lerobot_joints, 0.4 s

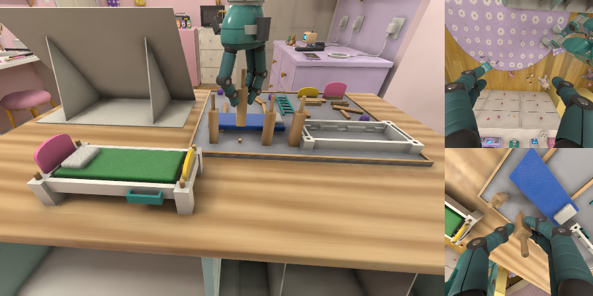R joints 80 87 -82 112 -86 72 -45, 406 -357 919, 1 0 -100, -6 -100 0, 14, tips 0 -15 146, 12 16 147, -12 16 147. L joints 64 112 -39 124 -64 93 -104, 301 389 1097, 0 0 -100, -76 -65 0, 112, tips 0 66 145, 12 -64 147, -12 -64 147. Torso joints 484. Base. Head -46 35. Camera 170 -63 1057, 57 -59 -57, -72 -70 0
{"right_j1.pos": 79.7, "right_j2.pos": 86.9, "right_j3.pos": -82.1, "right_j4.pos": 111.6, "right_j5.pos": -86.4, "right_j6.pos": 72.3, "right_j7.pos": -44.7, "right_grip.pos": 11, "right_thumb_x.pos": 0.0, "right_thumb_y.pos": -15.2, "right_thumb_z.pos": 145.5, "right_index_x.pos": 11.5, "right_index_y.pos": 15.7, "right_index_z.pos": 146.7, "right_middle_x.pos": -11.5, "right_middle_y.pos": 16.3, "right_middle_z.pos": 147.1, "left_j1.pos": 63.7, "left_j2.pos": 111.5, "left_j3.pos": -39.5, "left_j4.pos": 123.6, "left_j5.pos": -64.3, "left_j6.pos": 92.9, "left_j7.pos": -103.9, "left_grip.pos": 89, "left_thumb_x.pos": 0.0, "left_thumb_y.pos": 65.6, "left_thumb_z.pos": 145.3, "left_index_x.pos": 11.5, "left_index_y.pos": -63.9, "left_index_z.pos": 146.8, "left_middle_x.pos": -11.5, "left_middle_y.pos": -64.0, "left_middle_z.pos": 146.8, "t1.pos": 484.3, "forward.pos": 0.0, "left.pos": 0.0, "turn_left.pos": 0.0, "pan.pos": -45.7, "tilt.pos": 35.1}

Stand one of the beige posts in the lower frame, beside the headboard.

{"right_j1.pos": 89.8, "right_j2.pos": 87.3, "right_j3.pos": -79.4, "right_j4.pos": 110.6, "right_j5.pos": -78.9, "right_j6.pos": 82.2, "right_j7.pos": -44.4, "right_grip.pos": 0, "right_thumb_x.pos": 0.0, "right_thumb_y.pos": -0.2, "right_thumb_z.pos": 139.5, "right_index_x.pos": 11.5, "right_index_y.pos": 4.7, "right_index_z.pos": 142.7, "right_middle_x.pos": -11.5, "right_middle_y.pos": 2.8, "right_middle_z.pos": 142.1, "left_j1.pos": 63.8, "left_j2.pos": 111.7, "left_j3.pos": -39.3, "left_j4.pos": 123.7, "left_j5.pos": -64.1, "left_j6.pos": 92.9, "left_j7.pos": -103.8, "left_grip.pos": 89, "left_thumb_x.pos": 0.0, "left_thumb_y.pos": 65.6, "left_thumb_z.pos": 145.3, "left_index_x.pos": 11.5, "left_index_y.pos": -64.7, "left_index_z.pos": 146.7, "left_middle_x.pos": -11.5, "left_middle_y.pos": -64.8, "left_middle_z.pos": 146.6, "t1.pos": 483.7, "forward.pos": 0.1, "left.pos": 0.1, "turn_left.pos": 0.0, "pan.pos": -45.6, "tilt.pos": 35.0}
